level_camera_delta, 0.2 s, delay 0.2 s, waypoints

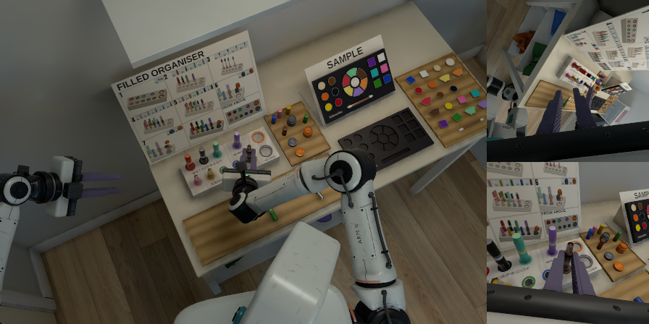R 8 1183 514, 5 57 82, 100 0 -6, 15. L -328 1023 364, 57 76 31, 20 -50 84, 23. Base. Camera 1284, -1 92 38, 100 1 0

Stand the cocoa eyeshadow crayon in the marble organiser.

R501510500500501501485 L500500501 B500500500
